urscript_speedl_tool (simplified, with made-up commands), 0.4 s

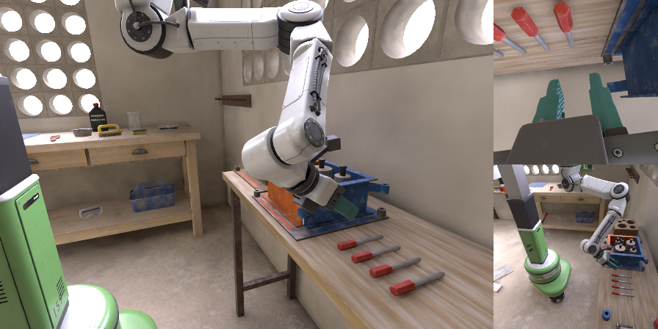R 200 237 482, 74 61 28, -39 5 92, 31. Base. Camera 335, -1 27 96, 100 3 0

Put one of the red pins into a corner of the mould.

speedl(in_tool([0.037, -0.006, 0.025, 0.01, -0.02, 0.09]), a=5)
rq_move(172)
set_base([0.000, 0.000, 0.000])
